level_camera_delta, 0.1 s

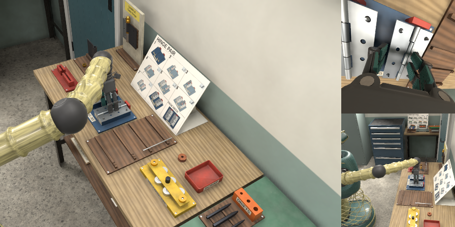R -185 1167 1251, 12 98 -17, 55 -21 -81, 61. Base. Camera 1216, 6 69 72, 100 -9 0

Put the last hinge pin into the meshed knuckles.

R509477490502500499500 B500500500
